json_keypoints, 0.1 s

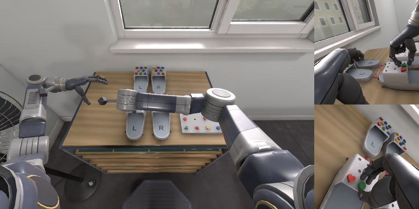R 493 115 98, 2 0 -100, 100 1 2, 18, tips 15 29 124, 24 62 126, 6 61 125, -10 40 63, -21 40 56. L 543 298 156, -8 -65 -76, -52 68 -53, 96, tips 15 23 117, 21 -116 118, 4 -117 119, -12 -117 115, -28 -114 95. Base. Head 0 52. Camera 109 2 621, 61 0 -79, 0 -100 0
{"right": {"points": [490.7, 115.4, 217.6, 473.7, 114.8, 97.3, 511.7, 115.1, 97.9], "thumb": [14.6, 28.9, 124.4], "index": [24.0, 62.5, 125.6], "middle": [6.1, 61.3, 125.3], "ring": [-9.6, 40.4, 62.7], "little": [-21.3, 40.0, 56.3]}, "left": {"points": [552.7, 375.9, 246.8, 513.3, 337.2, 125.5, 573.3, 258.9, 186.5], "thumb": [15.2, 23.1, 117.3], "index": [21.4, -115.9, 118.0], "middle": [4.0, -116.9, 119.5], "ring": [-12.2, -117.0, 115.4], "little": [-27.7, -114.1, 95.0]}, "base": [0.0, 0.0, 0.000], "head": [-0.003, 0.906]}

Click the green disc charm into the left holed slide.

{"right": {"points": [490.6, 115.4, 217.6, 471.5, 114.9, 97.3, 513.8, 115.2, 98.0], "thumb": [14.7, 28.2, 124.4], "index": [24.0, 65.2, 125.5], "middle": [6.1, 64.9, 125.1], "ring": [-9.5, 40.4, 64.7], "little": [-21.3, 40.0, 58.3]}, "left": {"points": [552.7, 375.9, 246.8, 513.3, 337.1, 125.6, 573.2, 259.0, 186.3], "thumb": [15.1, 23.0, 117.4], "index": [21.4, -116.6, 117.3], "middle": [4.1, -116.9, 119.4], "ring": [-12.2, -117.2, 115.3], "little": [-27.7, -113.9, 94.7]}, "base": [0.0, -0.1, 0.000]}
